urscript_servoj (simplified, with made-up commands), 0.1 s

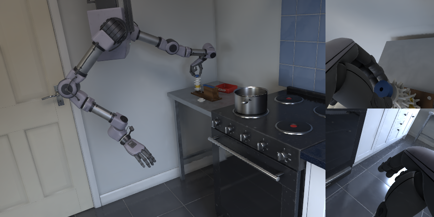R joints -52 6 103 113 24 -65, 116 -286 757, 31 9 -95, 66 -74 15, 96, tips 15 -12 123, 26 105 124, 5 106 125, -16 106 122, -40 102 103. L joints 56 16 23 -13 -109 142, 517 505 1002, 0 0 -100, 93 -37 0, 21, tips 14 -24 124, 22 -61 126, 5 -61 125, -12 -43 56, -28 -40 51. Torso joints 597. Camera 246 -1554 1476, -1 94 -33, 99 -3 -10
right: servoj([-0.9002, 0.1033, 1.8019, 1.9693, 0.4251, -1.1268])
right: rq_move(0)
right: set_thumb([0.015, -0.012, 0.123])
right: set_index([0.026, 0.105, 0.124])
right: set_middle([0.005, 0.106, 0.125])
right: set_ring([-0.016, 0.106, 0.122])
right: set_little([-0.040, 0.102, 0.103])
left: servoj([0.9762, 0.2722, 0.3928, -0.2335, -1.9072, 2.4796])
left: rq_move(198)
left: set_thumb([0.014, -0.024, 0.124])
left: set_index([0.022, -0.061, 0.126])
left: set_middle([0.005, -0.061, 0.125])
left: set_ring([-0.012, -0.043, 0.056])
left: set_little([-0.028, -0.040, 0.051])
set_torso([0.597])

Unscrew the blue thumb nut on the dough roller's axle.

right: servoj([-0.9003, 0.1040, 1.8023, 1.9702, 0.4255, -1.1272])
left: servoj([0.9863, 0.2725, 0.3731, -0.2337, -1.8984, 2.4749])
left: rq_move(237)
left: set_thumb([0.017, -0.041, 0.120])
left: set_index([0.021, -0.050, 0.123])
left: set_middle([0.005, -0.054, 0.122])
left: set_ring([-0.012, -0.042, 0.056])
left: set_little([-0.027, -0.040, 0.051])
